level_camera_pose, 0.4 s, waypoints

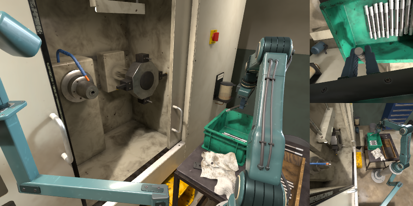R 455 396 817, 10 97 22, -65 23 -73, 15. Camera 1418, 0 42 91, 100 0 0
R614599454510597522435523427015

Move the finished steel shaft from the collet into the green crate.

R621637460511598518435521427000
